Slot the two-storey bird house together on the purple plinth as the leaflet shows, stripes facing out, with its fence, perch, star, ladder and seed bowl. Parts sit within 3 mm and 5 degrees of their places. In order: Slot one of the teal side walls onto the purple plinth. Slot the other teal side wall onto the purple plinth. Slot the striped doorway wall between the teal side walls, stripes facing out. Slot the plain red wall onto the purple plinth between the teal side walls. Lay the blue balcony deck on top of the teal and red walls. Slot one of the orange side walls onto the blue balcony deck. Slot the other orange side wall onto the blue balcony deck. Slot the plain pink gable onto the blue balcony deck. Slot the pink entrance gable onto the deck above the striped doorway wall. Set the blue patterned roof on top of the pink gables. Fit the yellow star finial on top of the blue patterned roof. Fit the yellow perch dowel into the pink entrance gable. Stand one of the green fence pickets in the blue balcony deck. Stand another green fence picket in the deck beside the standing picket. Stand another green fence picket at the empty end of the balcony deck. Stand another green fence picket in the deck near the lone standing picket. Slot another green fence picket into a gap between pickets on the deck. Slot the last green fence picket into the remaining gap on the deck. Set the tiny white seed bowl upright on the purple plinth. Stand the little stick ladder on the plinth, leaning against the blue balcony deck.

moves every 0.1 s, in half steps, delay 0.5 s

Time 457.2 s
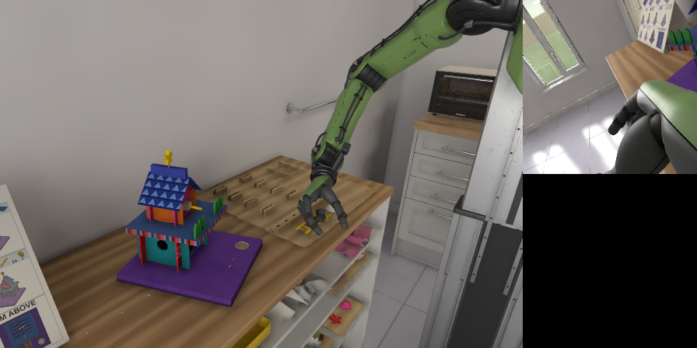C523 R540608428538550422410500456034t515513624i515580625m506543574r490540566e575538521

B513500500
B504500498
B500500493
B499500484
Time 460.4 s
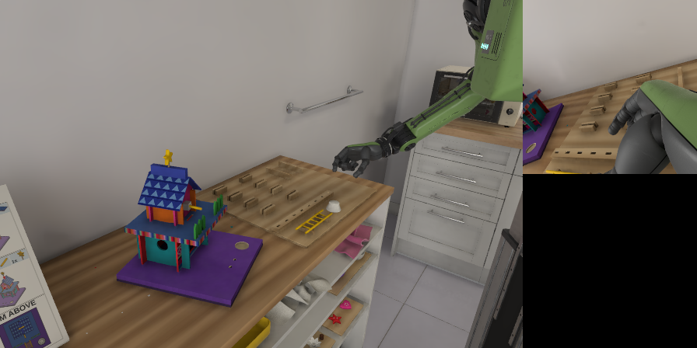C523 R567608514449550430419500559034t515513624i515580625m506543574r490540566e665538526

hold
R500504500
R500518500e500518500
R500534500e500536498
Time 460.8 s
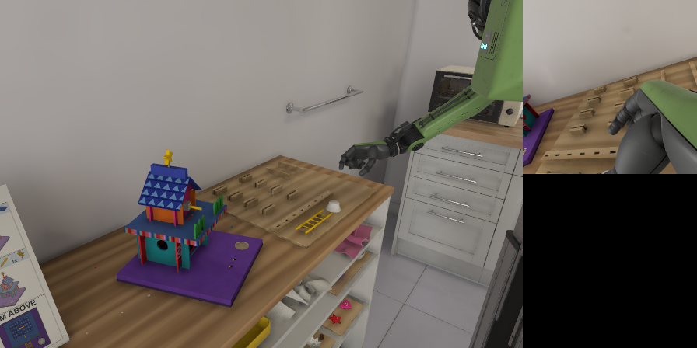C523 R572608517445550432422500563034t515513624i515580625m506543574r490540566e670538524

R498546500e501546496
R498550500e501550496
R498544498e500544500
R500532498e499532504
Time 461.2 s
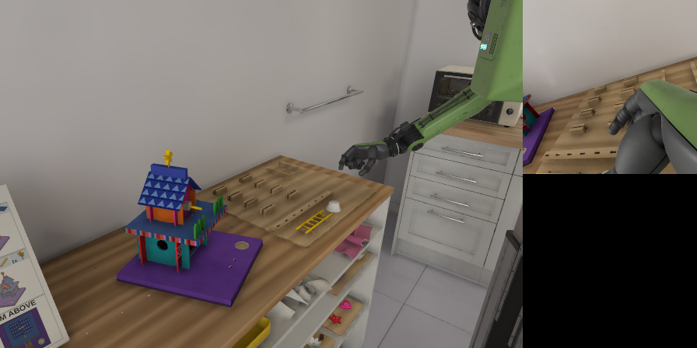C523 R572608517446550432422500562034t515513624i515580625m506543574r490540566e670538524

R500514500
hold
hold
hold
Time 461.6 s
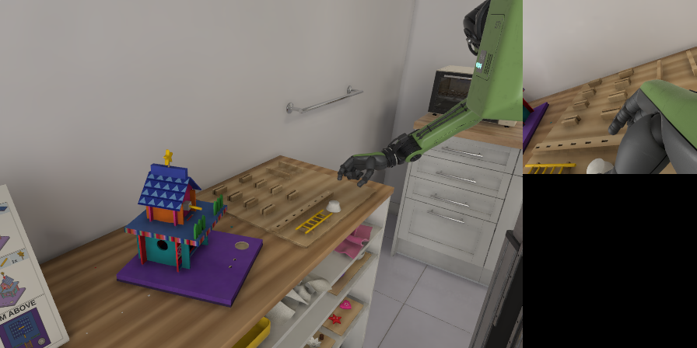C523 R572618517445550433422500563034t515513624i515580625m506543574r490540566e670547524

hold
R498504498500502500500
R496508497500506500500
R491512493502508502500
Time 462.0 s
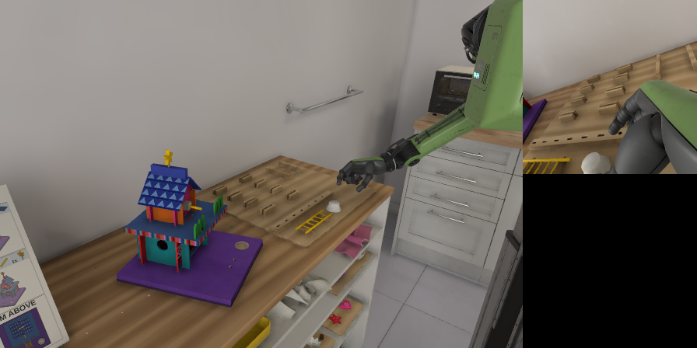C523 R571621517446550432422500562034t515513624i515580625m506543574r490540566e670551524

R489514491502510502500
R489514491502510502500
R489514489502510500500
R487516490500510500500
R487516490500510500500
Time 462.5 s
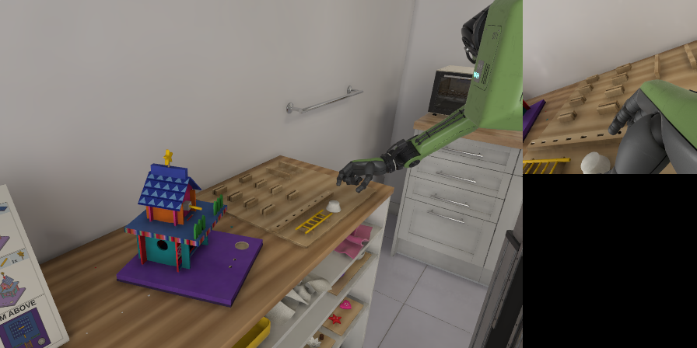C523 R571622517444550433423500564034t515513624i515580625m506543574r490540566e670552523

R486516488500510500500
R484516484500510500500
R483516482500510500500
R484516484500510500500
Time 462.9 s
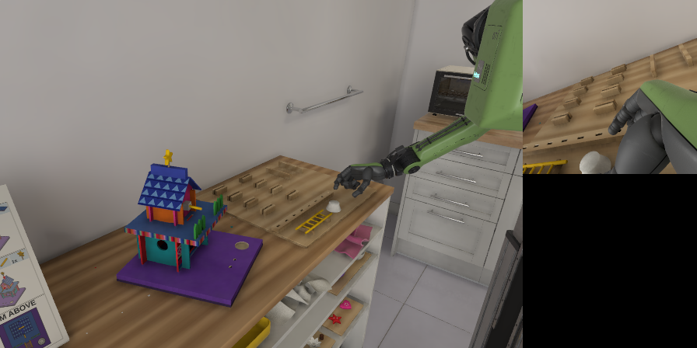C523 R568625515439550438428498569034t515513624i515580625m506543574r490540566e671558517

R482518484500510500500
R484518484500508500500
R488514487500506498500
R491508493500504498500
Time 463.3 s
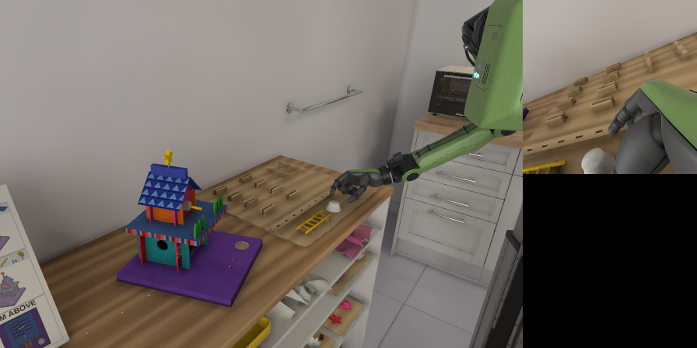C523 R565628512434550443434498575034t515513624i515580625m506543574r490540566e670564510

R496504497
hold
hold
R500500500500500500500
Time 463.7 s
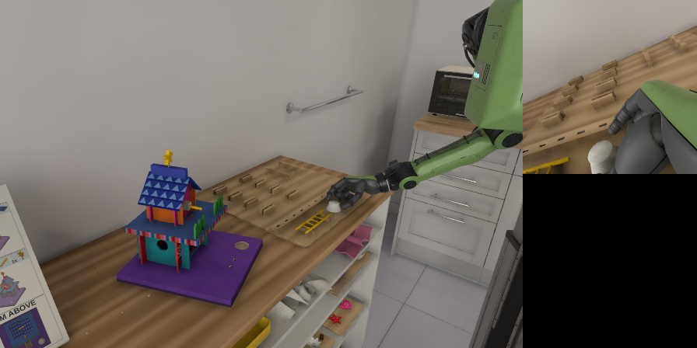C523 R561632509431549448439498579034t515513624i515580625m506543574r490540566e669570503

Rt500504500i500496500
Rt500505500i500495500
Rt500505500i500495500
Rt500504500i500495500
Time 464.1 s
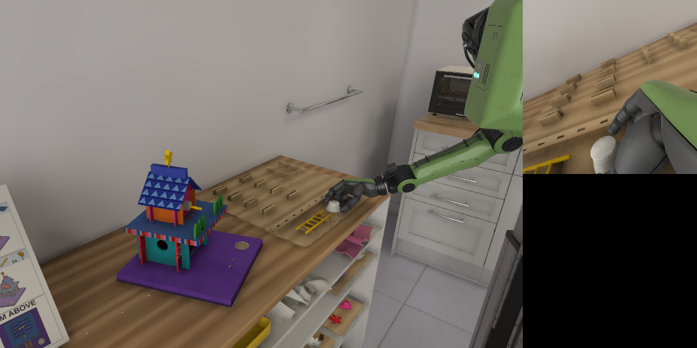C523 R560633508430550449441498580034t515513624i515580625m506543574r490540566e668571501

Rt500504500i500495500
Rt500504500i500495500
Rt500504500i500495500
Rt500504500i500495500
Rt500501500i500498500
Rt500504499i500495499m500500498r500500498
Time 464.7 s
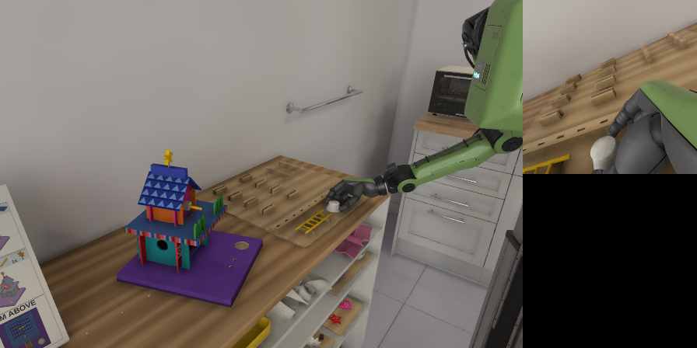C523 R560633508430550449441498580026t515519624i515574625m506543574r490540566e668571501

Rm500500497r500500497
Rt500506499i500494499m500500497
Rm500500497r500500497
Rm500500497r500501498
Rr500501498
R500498500
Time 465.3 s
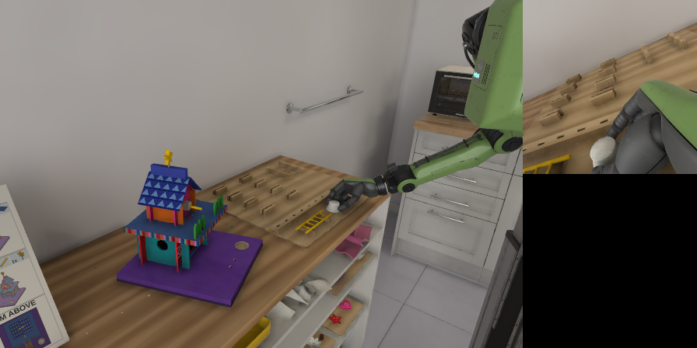C523 R560633508430550449441498580020t515522625i515570626m506543574r490540565e668571501

R500490500e500490500
R500474500e500474500
R500460500e500462500
R502458498e500458498
R502470498e500468498
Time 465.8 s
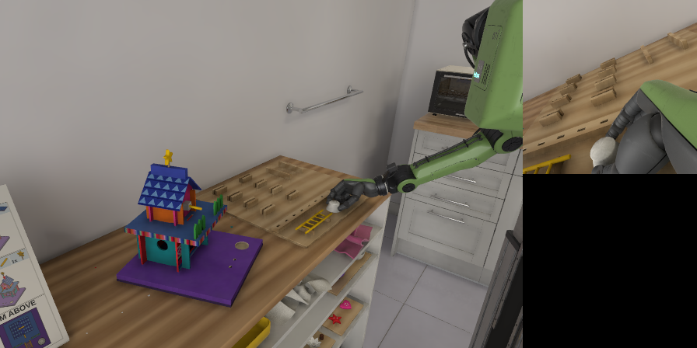C523 R560633508430550449441498580019t515522624i515569626m506544569r490541561e668571501

R500486500e500486500
hold
hold
hold
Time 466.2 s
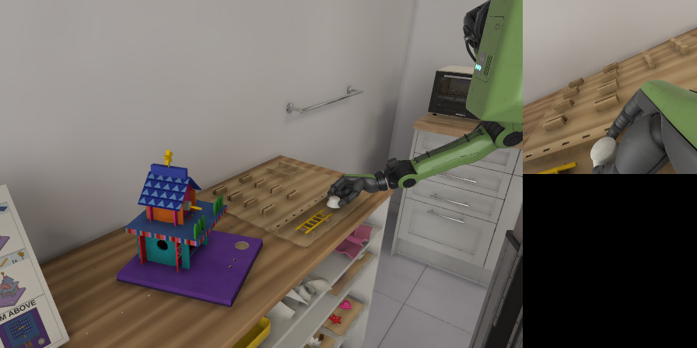C523 R560628508430550449441498580019t515522624i515569626m506543568r490541561e668566501

hold
R502498498508496501500
R502496498518490502500
R504494497524486501500
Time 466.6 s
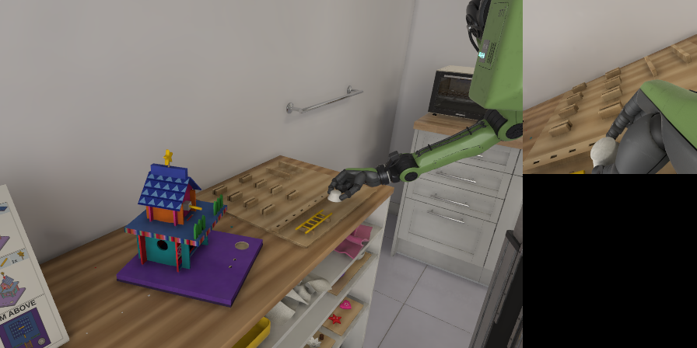C523 R560624508430550449441498580019t515522624i515569626m506543568r490541561e668562501

R503494496531484502500
R505494495533482502500
R506494497533484502500
R504494497533484504500
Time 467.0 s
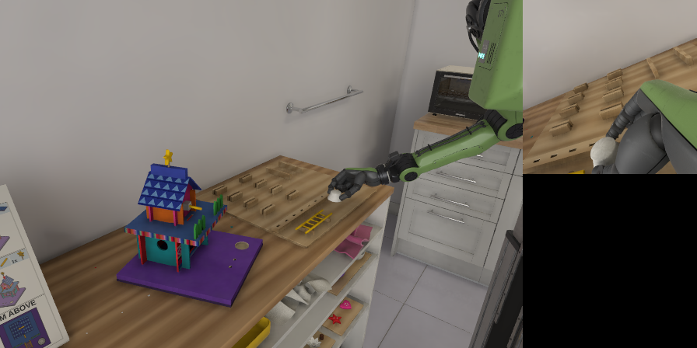C523 R560624508431552450439495579019t515522624i515569626m506543568r490541561e668562501

R504496497533484504500
R504496497533484504500
R504496497533484504500
R504498499535486503500
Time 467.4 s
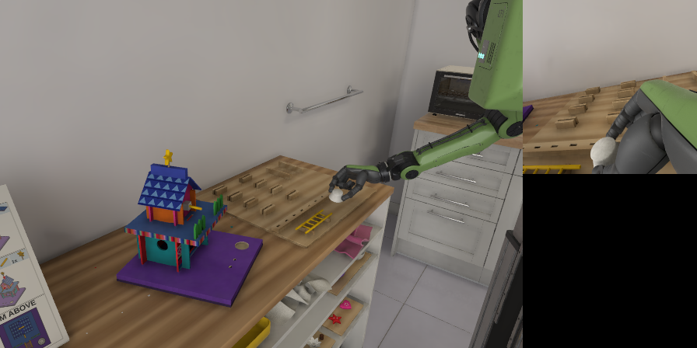C523 R562623507436562454430477568019t515522624i515569626m506543568r490541561e669561502

R504498499535486503500
R504498499533486504500
R506498501533486504500
R504500501535486503500
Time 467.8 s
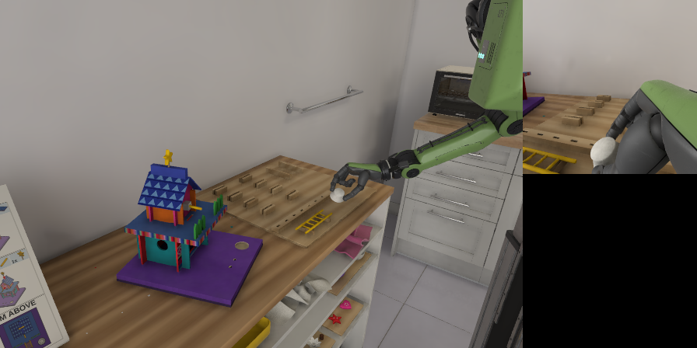C523 R562623507439570463424460551019t515522624i515569626m506543568r490541561e670560503

R504500501535486503500
R502500502533488506500
R503500504533488506500
R503500504535488505500
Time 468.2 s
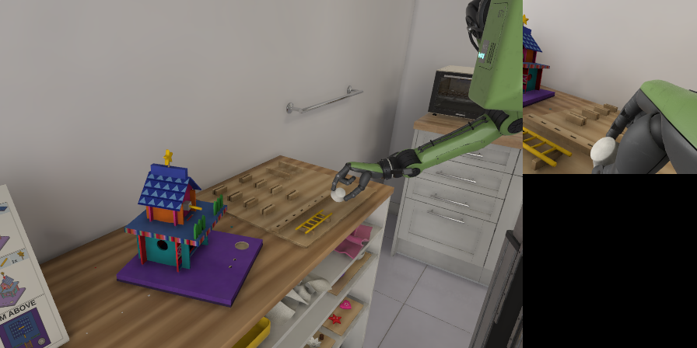C523 R563623508440576476421447531019t515522624i515569626m506543568r490541561e670559504

R504500503535488503500
R504500503535490503500
R503500504535490505500
R503502504535490505500
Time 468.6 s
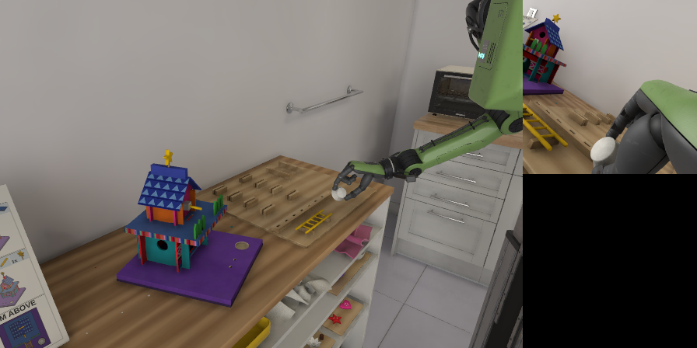C523 R564623509438578490421439508019t515522624i515569626m506543568r490541561e671558504

R503502504535490505500
R503502506535492505500
R505502505535492505500
R503502504535492505500
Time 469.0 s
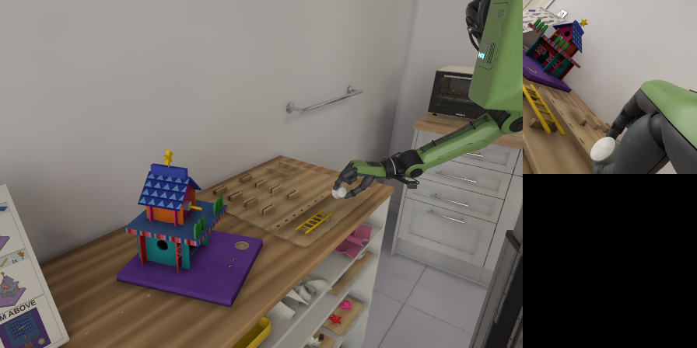C523 R565623510436577505424437485019t515522624i515569626m506543568r490541561e671558504

R503502504535492505500
R503502504537494505500
R503502506537494505500
R503502506535494505500
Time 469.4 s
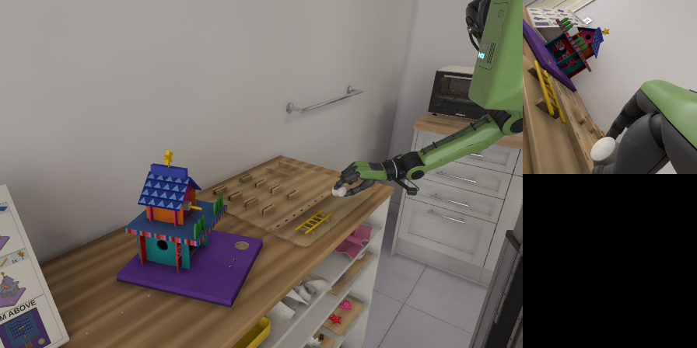C523 R565623512432570520428440464019t515522624i515569626m506543568r490541561e671559503

R505502505535494505500t499505499i501494499
R504502503537494507500
R504502501537496505500
R504502501535496505500
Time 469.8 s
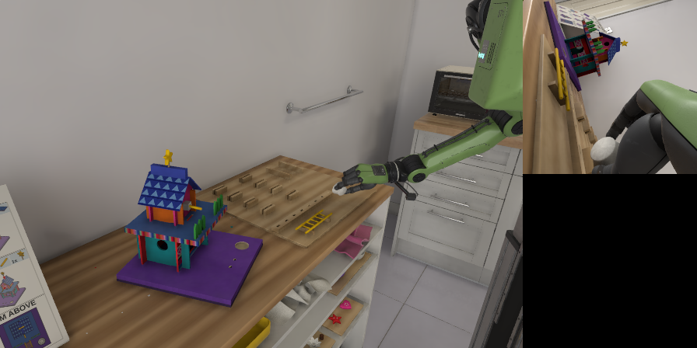C523 R566623513427559534433450445019t515522624i515569626m506543568r490541561e671559502

R504502503535496505500
R504502501537498505500
R504504501537498505500
R506504499537498505500
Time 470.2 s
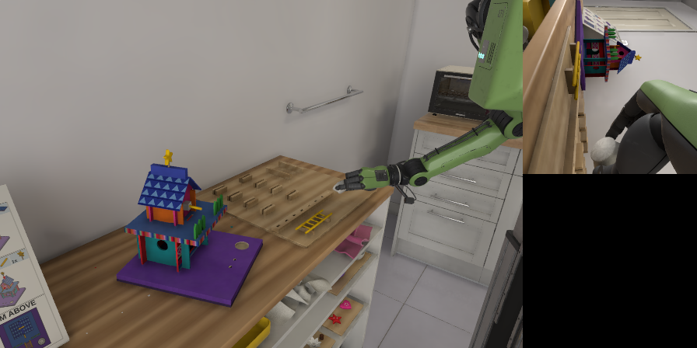C523 R566623515423544546438464430019t514522624i515569626m506543568r490541561e671560500

R506504499535500503500
R504502497527500503500
R502502500518500502500
hold
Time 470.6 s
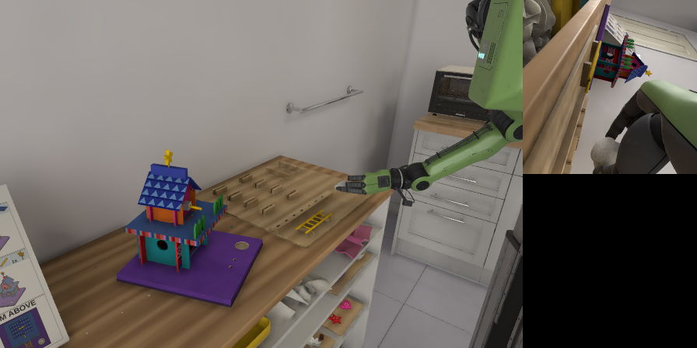C523 R567623516420528554441482421019t514522624i515569626m506543568r490541561e671562498

Rt501505500
R500498500500500500500
hold
hold
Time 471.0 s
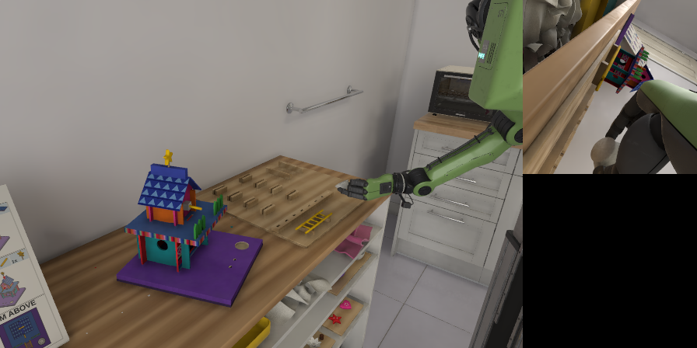C523 R568623516419512558442498419019t514522624i515569626m506543568r490541561e670563495

hold
R500506500
R500518500e500518498
R500534498e500534498
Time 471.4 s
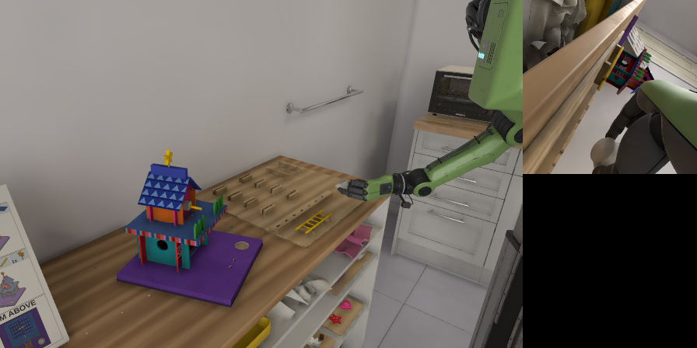C523 R568623516419511558442500419020t514522625i515569626m506543568r490541561e670563495

R500544498e500546498
R500542498t501506499e500544500
R498532500e500534500
R500516500e500518500
hold
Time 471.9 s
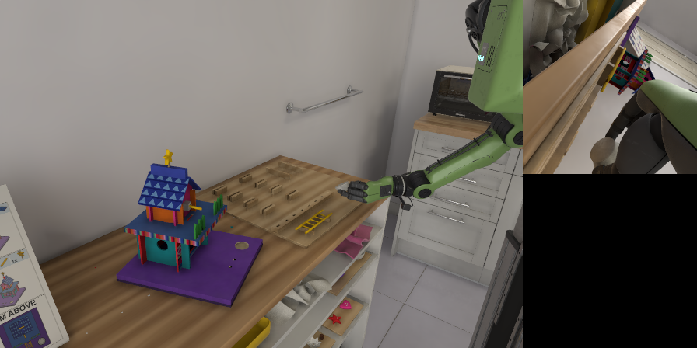C523 R568625516419511558442500419019t514522625i515569626m506543568r490541561e670565494

Rt501506499i500495499
R500500500
hold
hold
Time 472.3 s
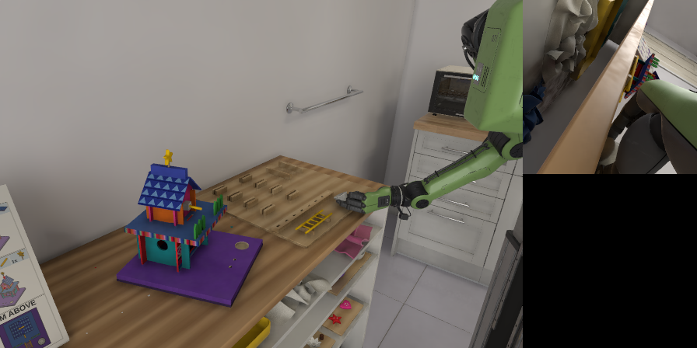C523 R568634516419511558442500419019t515522625i515569626m506543568r490541561e670573494

hold
R502500498
R502502498
R503504496
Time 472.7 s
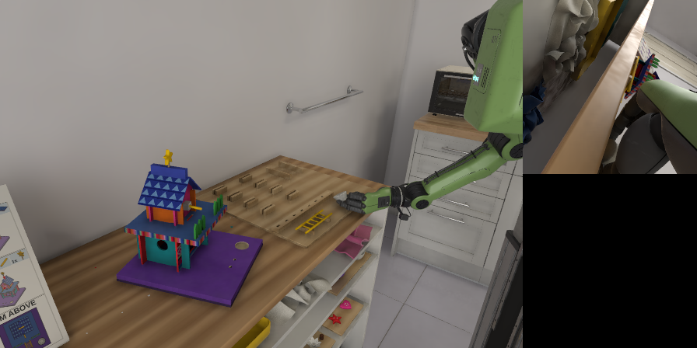C523 R568634516419511558442500419017t515524625i515568626m506543568r490541561e670574494

hold
R504504497500500500500
R504504497
R502504498
R502502498500500500500
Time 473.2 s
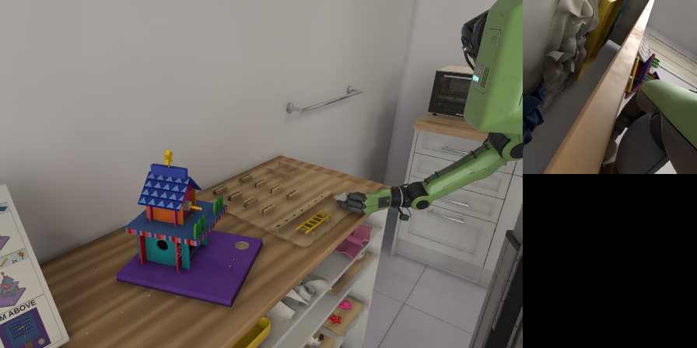C523 R569634516419511558442500419017t515524625i515568626m506543568r490541561e670574494

R502502498
hold
hold
hold
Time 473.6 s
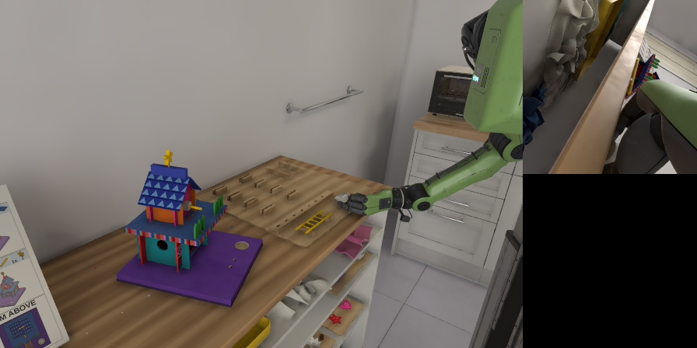C523 R569634515420511558441500419017t515524625i515568626m506543568r490541561e671574493

Rt500503499i501497499
Rt500501500i500499500
Rt500498500i500501500
Rt500497500i500503500
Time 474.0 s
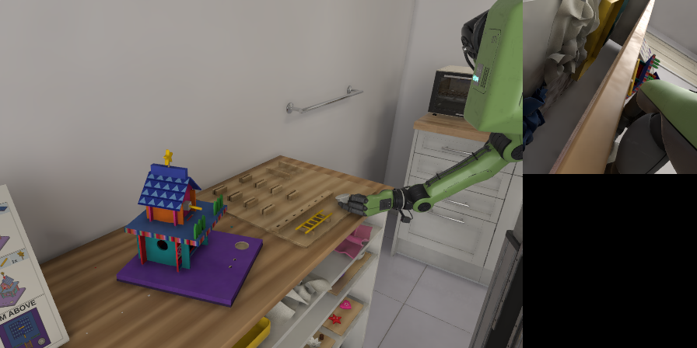C523 R570635515420511559441500419017t515524625i515568626m506543568r490541561e671574493

Rt500496500i500504500
Rt500493500i500508500m500500501r500500501
Rt500487500i500514500m500500502r500499503
Rt500490500i500511500m500500504r500499504
Rm500500504r500499504
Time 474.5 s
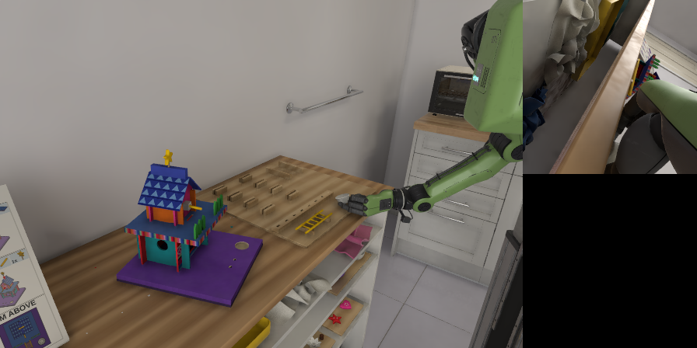C523 R570635515420511559441500419018t515523625i515569626m506543568r490541561e671574493

Rm500500503
Rm500500502
hold
hold
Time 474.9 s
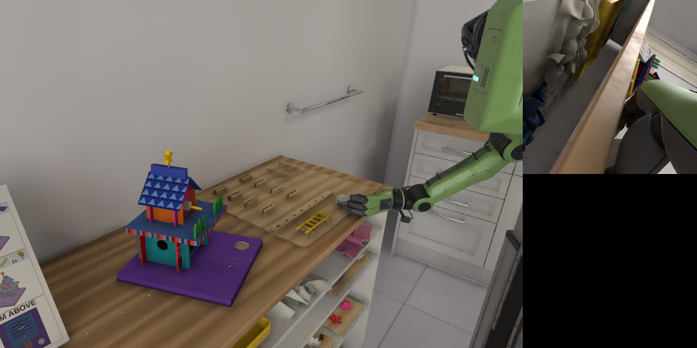C523 R570635515420511559441500419031t515515625i515578626m506543569r490541562e671574493

hold
R500496500
R500484500e500484500
R500468500e500468500
R500456500e500458500
R500454500e500456500
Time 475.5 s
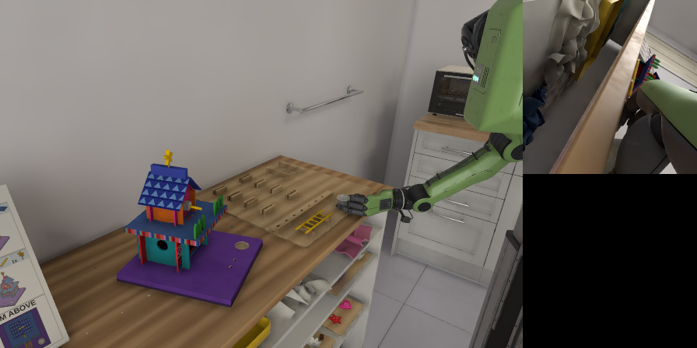C523 R570635515420511559441500419040t515509625i515584626m506543574r490540566e671574493

R500462500e498462498
R500478500e498478498
hold
hold
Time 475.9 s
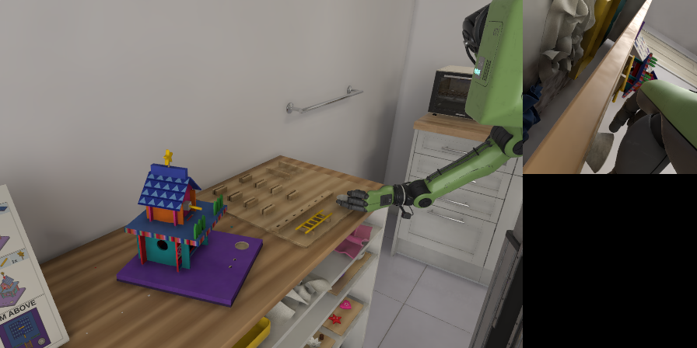C523 R570630515419511558441500419040t515509625i515584626m506543574r490540566e671571493

hold
hold
hold
R500492498e500492498
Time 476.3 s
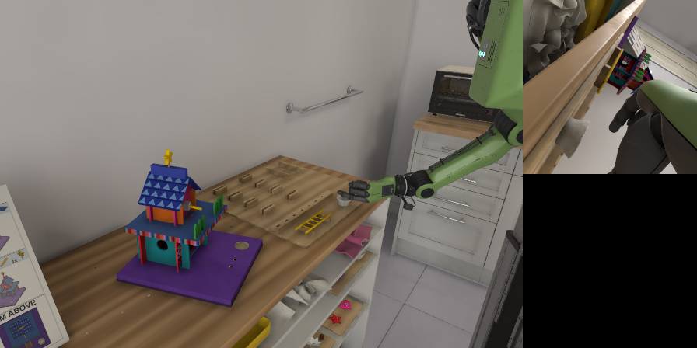C523 R570623515420511558441500419040t515509625i515584626m506543574r490540566e671563493

R500484500e500484498
R502484500e500482498
hold
hold
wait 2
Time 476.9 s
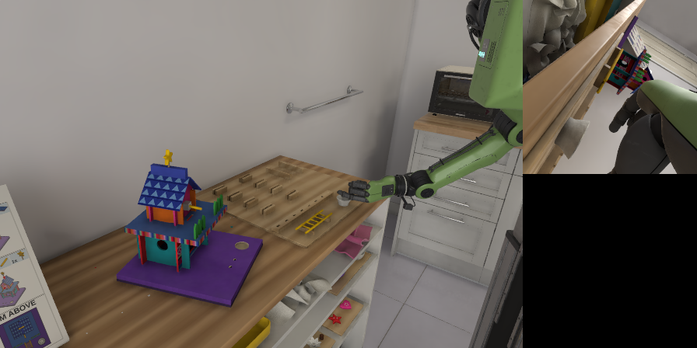C523 R569623515420511558441500419040t515509625i515584626m506543574r490540566e671563493

hold
Rt500497500i501505500m500500507
Rt500490501i504512501m499505526
Rt500483500i506517500m499530545
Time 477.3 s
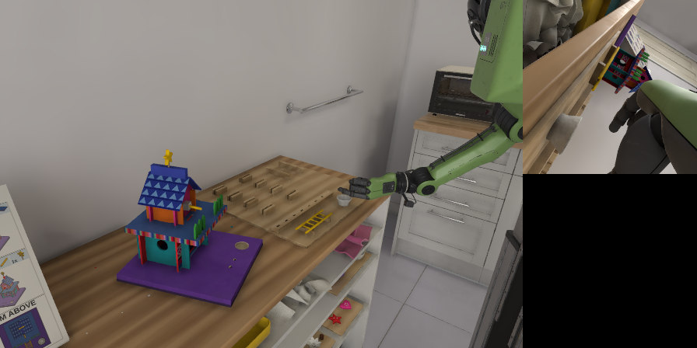C523 R570621515420511558441500419040t515509625i515584626m506543574r490540566e671560493

Rt500483498i506515498m500552541
Ri505509498m500552523
Rm502535505
Rm501516500
hold
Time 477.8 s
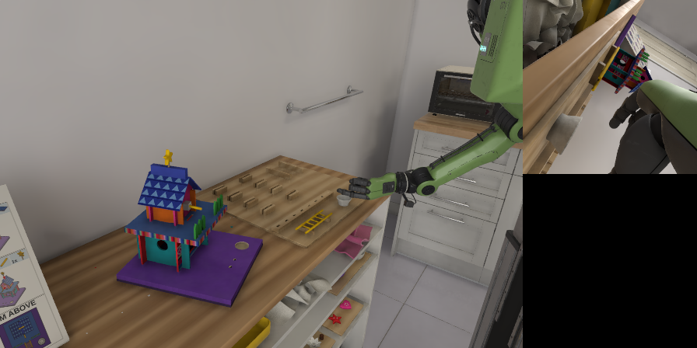C523 R570621515420511558441500419052t515502625i517594626m506545593r490540566e671561493

Rt500502501m500499500
R505500505496498497500t500513501i500491501m500490500
R516504516489498491500t500516501i500488501m500489500
R527506525480496487500t500512501i500487501m500489500
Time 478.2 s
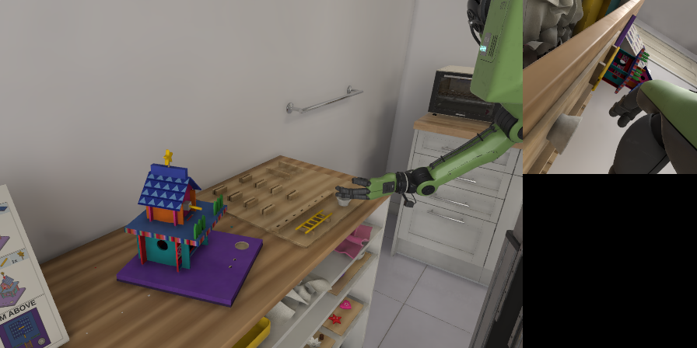C523 R570621515420511558441500419096t515488623i524606624m506602626r490540566e671561493

R534506532473496481500t500506500i500489500m500489500
R537504533471496478500i500496500m500495500
R536502531471498476500t500501498i500497500m500495500
R536502529471498476500t500498500
